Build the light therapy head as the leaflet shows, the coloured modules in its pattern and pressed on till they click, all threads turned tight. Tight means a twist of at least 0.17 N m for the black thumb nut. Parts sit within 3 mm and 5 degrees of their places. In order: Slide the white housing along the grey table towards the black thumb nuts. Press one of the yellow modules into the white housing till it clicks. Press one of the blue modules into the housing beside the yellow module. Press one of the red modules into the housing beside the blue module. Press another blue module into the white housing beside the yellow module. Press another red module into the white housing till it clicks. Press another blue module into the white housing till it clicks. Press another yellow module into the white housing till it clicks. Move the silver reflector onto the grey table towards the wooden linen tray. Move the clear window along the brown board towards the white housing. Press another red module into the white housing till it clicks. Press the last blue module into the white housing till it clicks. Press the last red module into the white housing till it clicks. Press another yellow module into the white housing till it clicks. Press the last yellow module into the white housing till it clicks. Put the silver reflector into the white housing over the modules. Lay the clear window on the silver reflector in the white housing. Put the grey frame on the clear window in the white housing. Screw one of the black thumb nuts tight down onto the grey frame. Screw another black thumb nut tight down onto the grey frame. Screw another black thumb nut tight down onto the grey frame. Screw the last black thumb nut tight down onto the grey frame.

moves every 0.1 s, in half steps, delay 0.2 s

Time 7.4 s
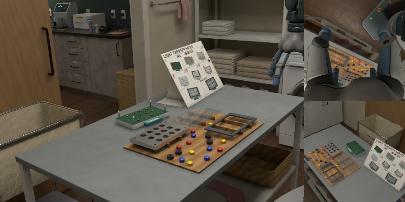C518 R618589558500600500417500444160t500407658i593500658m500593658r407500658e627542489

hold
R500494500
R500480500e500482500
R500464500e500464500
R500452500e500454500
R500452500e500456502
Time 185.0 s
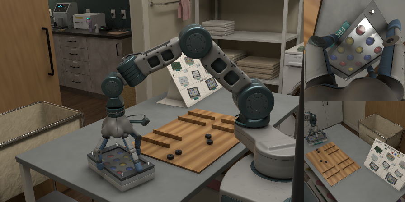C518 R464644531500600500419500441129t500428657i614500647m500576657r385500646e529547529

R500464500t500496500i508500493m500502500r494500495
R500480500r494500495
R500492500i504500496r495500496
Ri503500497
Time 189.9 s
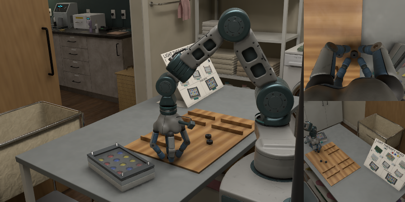C518 R508652547500600500400500495036t500472657i528500657m500527657r472500658e559538535

Rt500505500i496500500m500495500r505500500
Rt500505500i495500500m500495500r505500500
Rt500505500m500495500r505500500
Rt500499500i495500500m500500499r501500500
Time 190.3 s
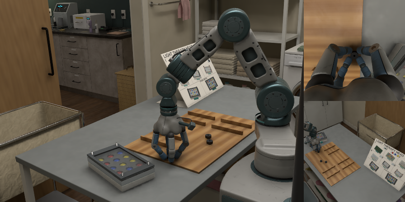C518 R508652547500600500400500495023t500479657i522500657m500521657r478500657e559538535

Rt500504498i495500498m500494497r506500497
R500504500t500508495i488500493m500487493r513500493
R500502500500496500500t500513493i483500490m500481490r519500490
R500486502500462500500t500512494
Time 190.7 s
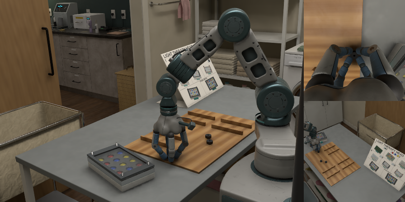C518 R507652547500600500400500495021t500480658i519500658m500520657r480500658e559538535

R500468500500422500500t500511495
R497446495500400500500
R493432491500394500500
R485430479500394500500
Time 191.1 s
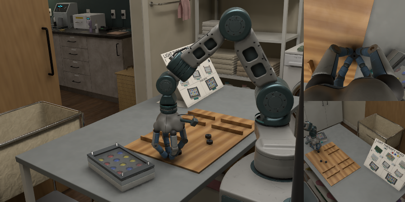C518 R507649547500600500405500467018t500482656i518500657m500519657r482500657e561537535

R477438468500394498500
R467452454500394498500
R463466445500394500500
R460480440500394500500
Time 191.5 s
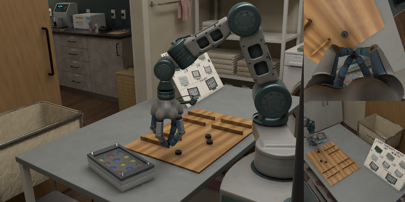C518 R505635543500600500455500411018t500482657i518500657m500519657r482500657e566533532

R458490438500394500500
R456500436500394500500
R458506436500396500500e460512483
R465514445500396500500e462514485
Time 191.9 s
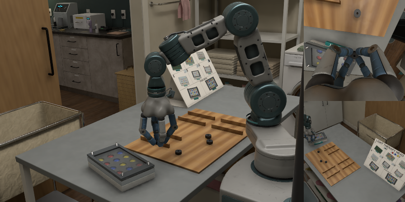C518 R496630531500600500530500405018t500482657i518500657m500519657r482500657e561533529

R473522459500400500500e464512486
R484524477500432502500e475508490
R493524491e487506496
R500516500e496506499
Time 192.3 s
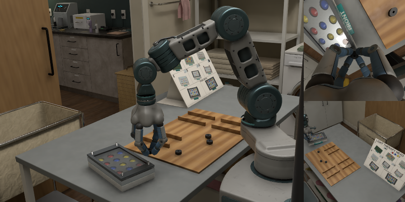C518 R489633519501600500587500452018t500482657i518500657m500519657r482500657e553535526

hold
hold
R500500500500500500500
hold
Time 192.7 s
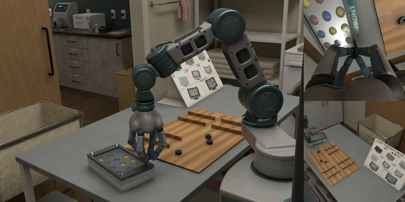C518 R488636518500600500593500462018t500482657i518500657m500519657r482500657e551537525

R500502500500484500500
R502504500500450500500
R502508500500438500500
R500508500500462500500
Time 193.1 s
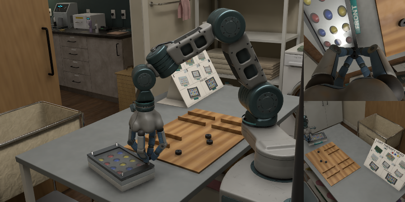C518 R488637518500600500596500471018t500482657i518500657m500519657r482500657e551537525

R500508500
R500510500
hold
R500504500
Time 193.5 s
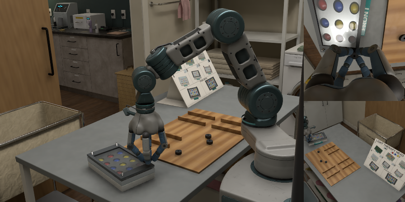C518 R488638518500600500600500494018t500482657i518500657m500519657r482500657e550537525

hold
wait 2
R500504500
R500508500500508500500t500510496i485500492m499484492r517500491
R500506500500548500500
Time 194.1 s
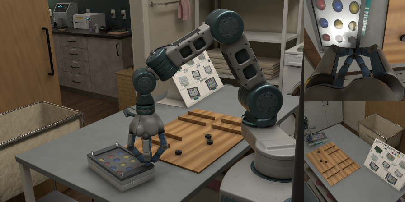C518 R488639518500600500600500494018t500482657i518500657m500519657r482500657e550537525

R500500500500594500500t500509496i486500493r516500492
R500498500500618500500m499485493
R500498500500624500500m499485493r515500492
R500498500500624500500m499485493
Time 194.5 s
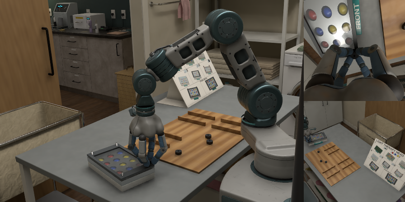C518 R488640518500600500592500461018t500482657i518500657m500519657r482500657e549537525

R500500500500624500500
R500500500500624500500
R500498500500622500500
R500500500500622500500
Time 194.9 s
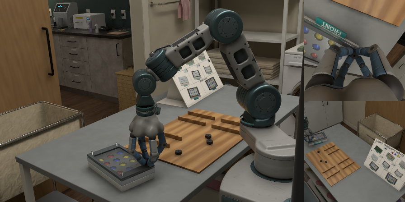C518 R488640518500600500526500404018t500482657i519500657m500519657r482500657e549537525

R500500500498624500500
R500498500498624500500
R500500500500622500500
R500500500500622500500
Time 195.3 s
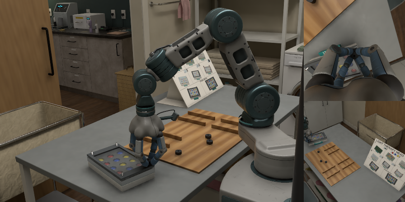C518 R488640518500600500441500419018t500482657i519500657m500519657r482500657e549536525

R500498500500624500500
R500500500498624500500
R500500500498624500500
R500498500500622500500
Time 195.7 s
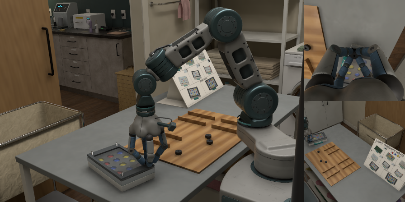C518 R488640518500600500400500495018t500482657i519500657m500519657r482500657e549536525

R500500500500622500500
R500500500500624500500
R500498500500624500500
R500500500500622500500
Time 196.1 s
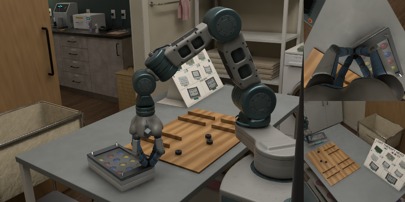C518 R488640518500600500434500575018t500482657i518500657m500519657r482500657e548535525

R500500500500622500500
R500498500500624500500
R500500500500624500500
R500500500500622500500
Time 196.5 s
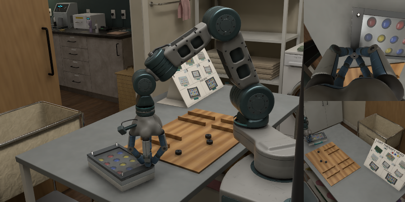C518 R488640518500600500517500598018t500482657i519500657m500519657r482500657e547535524

R500498500500618500500t500507497i490500495m499489495r511500495
R500498500500586500500t500502499i496500498m500496498r504500498
R500500500500540500500t500499500i501500500m500501500r499500500
R500500500500470500500t500497500i503500500m500503500r497500500
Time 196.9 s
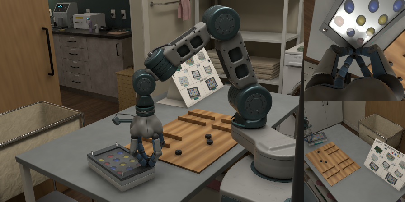C518 R488640518500600500587500549018t500482657i519500657m500519657r481500657e547534524

R500500500500412500500t500495500i505500500m500505500r495500500
R502500500500382500500
R502500500500376500500i502500500
R500500500500376500500i501500500
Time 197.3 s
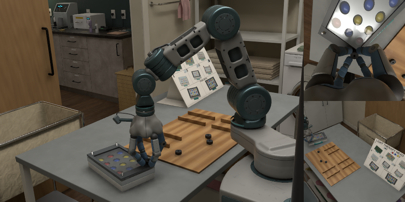C518 R488640518500600500581500559025t500478657i522500657m500522657r478500657e547534524

R500500500500376500500t500499500i501500500m500501500r499500500
R500500500500376500500
R500500500500378502500t500499500
R500500500500378500500
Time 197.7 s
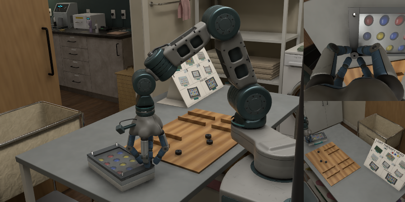C518 R488640518500600500504500600030t500476657i524500657m500525657r475500657e547534524

R500500500500378500500
R500500500500376500500
R500500500500376500500
R500498500500378500500
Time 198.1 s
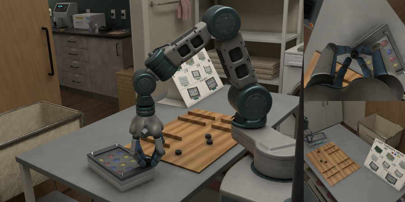C518 R488640518500600500424500566032t500475657i525500657m500525657r475500657e547534524

R500500500500378500500
R500500500500376500500
R500500500500376500500
R500500500502378500500
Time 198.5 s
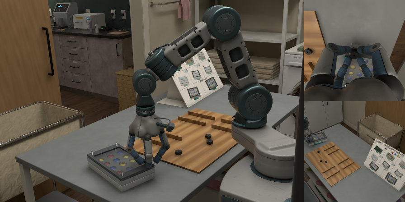C518 R488640518500600500402500482032t500475657i525500657m500525657r475500657e548534524

R500500500502378500500
R500500500500378500500
R500500500500376500500
R500500500500376500500
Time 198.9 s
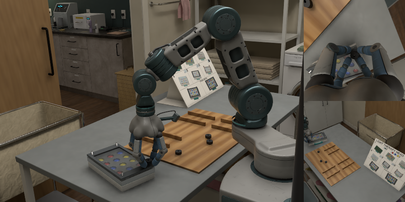C518 R488640518500600500453500412032t500475657i525500657m500525657r475500657e547534524

R500498498500378500500
R500498500500378500500
R500500500500376502500
R500500500500376502500
